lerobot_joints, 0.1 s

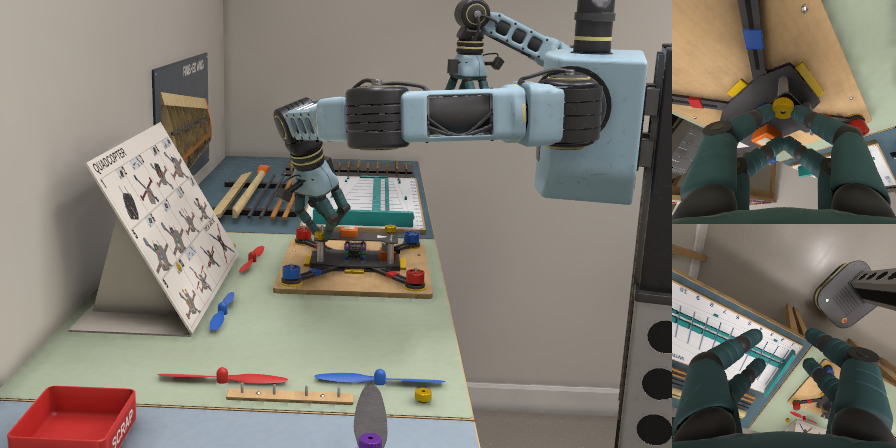R joints 117 98 -90 121 -80 114 70, 325 -424 254, 0 0 -100, -70 71 0, 42, tips 19 -29 131, 19 29 131, -19 29 131, -19 -29 131. L joints 88 26 -97 78 -70 73 23, 501 33 88, -16 -32 -93, 91 -42 -1, 14, tips 18 14 130, 19 -16 131, -19 -5 127, -19 5 127. Torso joints 723. Base. Camera 9 1534 509, 29 -92 -26, -95 -31 2
{"right_j1.pos": 116.6, "right_j2.pos": 98.1, "right_j3.pos": -90.1, "right_j4.pos": 120.6, "right_j5.pos": -79.5, "right_j6.pos": 114.1, "right_j7.pos": 70.1, "right_grip.pos": 38, "right_thumb_x.pos": 18.6, "right_thumb_y.pos": -29.2, "right_thumb_z.pos": 130.6, "right_index_x.pos": 18.6, "right_index_y.pos": 29.0, "right_index_z.pos": 131.4, "right_middle_x.pos": -18.6, "right_middle_y.pos": 29.0, "right_middle_z.pos": 131.4, "right_ring_x.pos": -18.6, "right_ring_y.pos": -28.9, "right_ring_z.pos": 131.4, "left_j1.pos": 88.0, "left_j2.pos": 25.6, "left_j3.pos": -97.3, "left_j4.pos": 78.1, "left_j5.pos": -70.5, "left_j6.pos": 72.6, "left_j7.pos": 23.2, "left_grip.pos": 12, "left_thumb_x.pos": 18.3, "left_thumb_y.pos": 14.0, "left_thumb_z.pos": 129.6, "left_index_x.pos": 18.6, "left_index_y.pos": -15.9, "left_index_z.pos": 130.7, "left_middle_x.pos": -18.6, "left_middle_y.pos": -4.7, "left_middle_z.pos": 126.8, "left_ring_x.pos": -18.6, "left_ring_y.pos": 4.6, "left_ring_z.pos": 126.9, "t1.pos": 722.5, "forward.pos": 0.0, "left.pos": 0.0, "turn_left.pos": 0.0}

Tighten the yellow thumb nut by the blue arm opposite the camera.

{"right_j1.pos": 116.5, "right_j2.pos": 98.0, "right_j3.pos": -90.2, "right_j4.pos": 120.5, "right_j5.pos": -79.5, "right_j6.pos": 114.0, "right_j7.pos": 70.2, "right_grip.pos": 38, "right_thumb_x.pos": 18.6, "right_thumb_y.pos": -29.9, "right_thumb_z.pos": 131.2, "right_index_x.pos": 18.6, "right_index_y.pos": 29.3, "right_index_z.pos": 131.4, "right_middle_x.pos": -18.6, "right_middle_y.pos": 29.3, "right_middle_z.pos": 131.4, "right_ring_x.pos": -18.6, "right_ring_y.pos": -29.3, "right_ring_z.pos": 131.4, "left_j1.pos": 87.3, "left_j2.pos": 23.2, "left_j3.pos": -96.3, "left_j4.pos": 74.0, "left_j5.pos": -69.5, "left_j6.pos": 77.1, "left_j7.pos": 12.1, "left_grip.pos": 0, "left_thumb_x.pos": 18.4, "left_thumb_y.pos": -15.2, "left_thumb_z.pos": 111.7, "left_index_x.pos": 18.6, "left_index_y.pos": 28.0, "left_index_z.pos": 96.7, "left_middle_x.pos": -18.6, "left_middle_y.pos": 27.2, "left_middle_z.pos": 99.8, "left_ring_x.pos": -18.6, "left_ring_y.pos": -28.2, "left_ring_z.pos": 99.9, "t1.pos": 722.6, "forward.pos": 0.0, "left.pos": 0.0, "turn_left.pos": 0.0}
